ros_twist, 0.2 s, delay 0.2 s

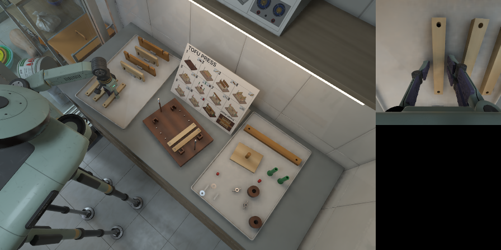R 541 110 26, 0 0 -100, 8 100 0, 40. Base. Camera 138 -581 1212, 34 19 -92, 49 -87 1

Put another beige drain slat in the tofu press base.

twist: {linear: {x: 0.000, y: 0.000, z: 0.000}, angular: {x: 0.00, y: 0.00, z: 0.00}}
gripper: {position: 0.015}
cmd_vel: {linear: {x: 0.000, y: 0.000}, angular: {z: 0.00}}
